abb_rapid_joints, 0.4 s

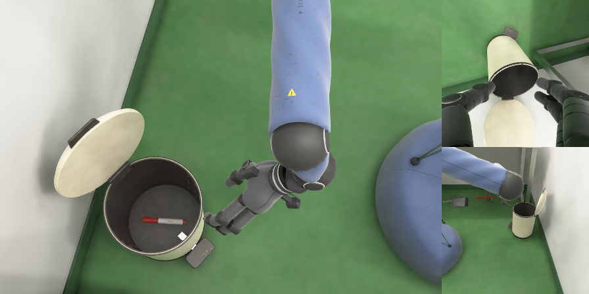R joints 57 56 -84 116 -68 -59 108, 703 -362 479, 51 -24 -83, 77 56 31, 80, tips 0 -52 176, 15 51 178, -15 51 178. Torso joints 458. Camera 817 -241 1411, -18 -23 -96, -84 54 3
MoveAbsJ [57.0,56.2,-83.6,116.0,-68.2,-59.3,107.6], vmax, fine, tool0;
g_MoveTo 80.4;
Set_thumb [0.0,-52.0,176.5];
Set_index [15.2,50.9,178.1];
Set_middle [-15.2,50.9,178.3];
Set_torso [458.3];

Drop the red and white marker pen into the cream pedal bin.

Stop;
